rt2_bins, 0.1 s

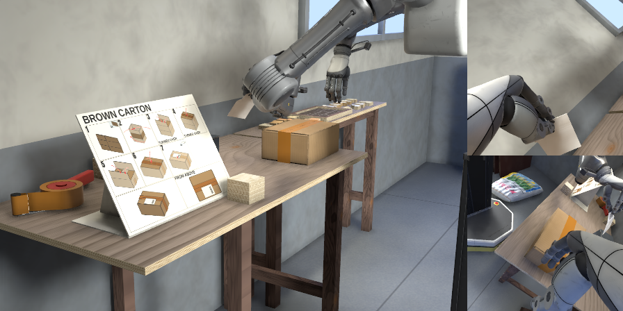R 581 -318 190, 3 -20 -98, -18 96 -21, 60, tips 12 13 134, 25 89 135, 7 89 135, -11 89 131. L 666 84 230, 71 -20 -67, -62 25 -74, 0, tips 17 -42 134, 25 -54 135, 6 -55 135, -12 -51 130. Base. Camera -608 1528 485, 67 -71 -24, -73 -69 0

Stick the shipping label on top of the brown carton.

0 128 128 128 128 128 128 110 128 128 128 128 128 128 128 128 128 128 128 128 123 122 130 130 134 116 254 128 128 128 128 128 128 128 128 128 128 128 128 128 128 128
